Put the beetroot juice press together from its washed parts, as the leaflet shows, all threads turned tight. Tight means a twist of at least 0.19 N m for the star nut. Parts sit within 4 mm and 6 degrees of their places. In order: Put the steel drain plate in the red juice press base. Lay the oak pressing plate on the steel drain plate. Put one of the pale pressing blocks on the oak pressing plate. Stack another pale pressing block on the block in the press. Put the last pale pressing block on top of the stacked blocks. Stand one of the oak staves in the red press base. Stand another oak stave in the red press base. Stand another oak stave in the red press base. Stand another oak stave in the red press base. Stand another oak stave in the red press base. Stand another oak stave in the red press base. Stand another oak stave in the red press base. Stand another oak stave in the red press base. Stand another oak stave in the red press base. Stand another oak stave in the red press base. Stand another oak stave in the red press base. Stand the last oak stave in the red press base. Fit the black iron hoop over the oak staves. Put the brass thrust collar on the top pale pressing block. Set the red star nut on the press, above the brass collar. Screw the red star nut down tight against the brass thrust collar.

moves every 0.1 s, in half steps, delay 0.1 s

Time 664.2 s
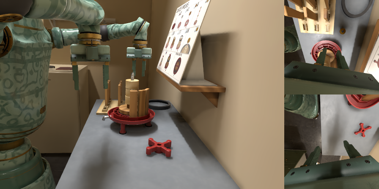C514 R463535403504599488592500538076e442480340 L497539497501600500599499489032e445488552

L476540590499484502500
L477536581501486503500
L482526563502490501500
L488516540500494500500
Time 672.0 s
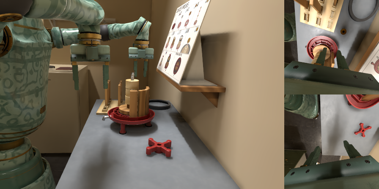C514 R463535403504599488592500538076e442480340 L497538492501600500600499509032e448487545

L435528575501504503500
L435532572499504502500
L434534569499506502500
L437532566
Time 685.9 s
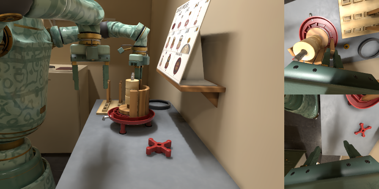C514 R463535403504599488592500538076e442480340 L498544480500600500538500593011e451482534

L502508497
L500510500
L497510501
L498508499
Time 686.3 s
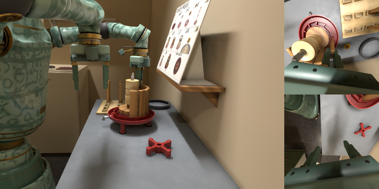C514 R463535403504599488592500538076e442480340 L499546480500600500538500593011e451484534

L500510500
L500510500
L497510501
L497510501
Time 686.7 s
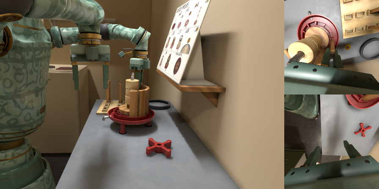C514 R463535403504599488592500538076e442480340 L499549480500600500538500593011e452485534

L500510500
L500508500
L500510500
L500500500
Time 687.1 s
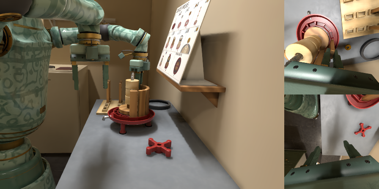C514 R463534403505599488592500538076e442480340 L499550480500600500538500593011e452486534

hold
hold
hold
hold
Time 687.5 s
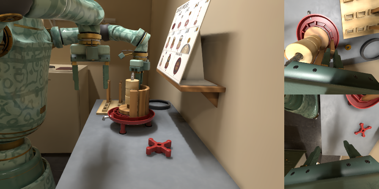C514 R463535403504599488592500538076e442480340 L499550480500600500538500593011e452486534

hold
L500500500500500500521
hold
hold
L497498501
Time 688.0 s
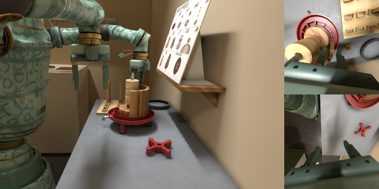C514 R463535403504599488592500538076e442480340 L499550480500600500538500593032e452486534

L497496501
L500484500
L499470502
L497460508500504500500
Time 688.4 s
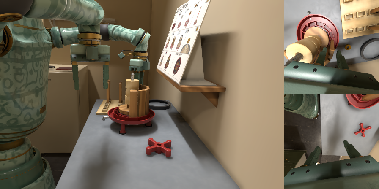C514 R463535403504599488592500538076e442480340 L499548480500600500538500593032e451484534

L497456515500510500500
L494462530500520500500
L490474547500528500500
L490484554500532500500
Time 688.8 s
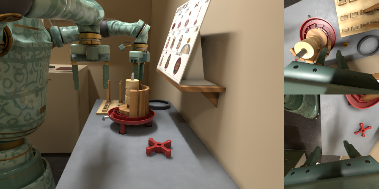C514 R463535403504599488592500538076e442480340 L498540483500600500546500589032e450481537

L490490558501534498500
L490496558501536498500
L490502558502536501500
L490510558502534501500
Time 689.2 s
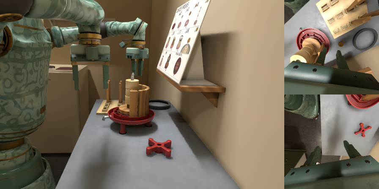C514 R463535403504599488592500538076e442480340 L496538498501600500570500572032e445484551

L490514558500534500500
L490518558500536500500
L490522558502536501500
L490524558502534501500
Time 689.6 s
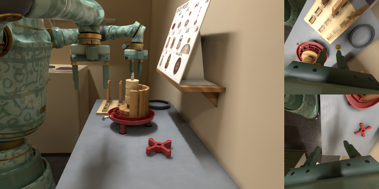C514 R463535403504599488592500538076e442480340 L494541509501600500585500553032e441488558

L492524559500534500500
L490522558501536498500
L489522555501534498500
L490522554500532500500
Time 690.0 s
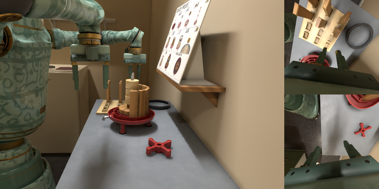C514 R463535403504599488592500538076e442480340 L492546522500600500596500528032e435494567

L493520550500530500500
L494514537500522500500
L494508523500514500500
L498502511
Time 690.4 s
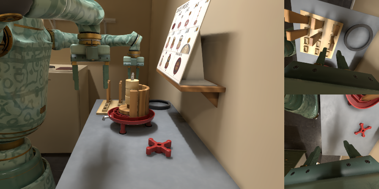C514 R463535403504599488592500538076e442480340 L490551533500600499600500506032e430499572

hold
hold
L498508499
L498518496503500499500
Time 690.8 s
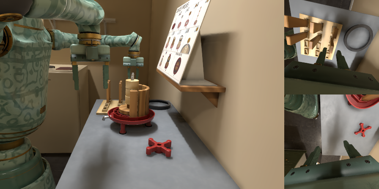C514 R463535403504599488592500538076e442480340 L490551534500600500600500503032e429499573

L498528496
L499532497
L498528499
L498520499
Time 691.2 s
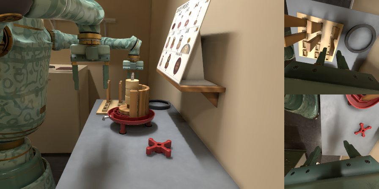C514 R463535403504599488592500538076e442480340 L490558533500600501600500503032e429503573

hold
L499502502
hold
L500498500500500500468
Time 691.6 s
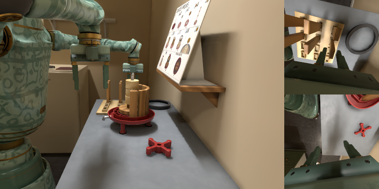C514 R463535403504599488592500538076e442480340 L489560533500600501600500503032e429503573

hold
hold
hold
L498492499
